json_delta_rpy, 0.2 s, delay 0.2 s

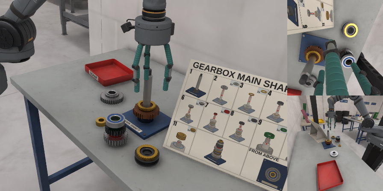R 459 -401 212, 1 -1 -100, -53 -85 0, 84. Camera -102 -951 614, 61 62 -49, 73 -68 5

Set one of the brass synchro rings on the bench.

{"arm": {"position": {"x": 26.1, "y": 28.6, "z": -4.3}}}
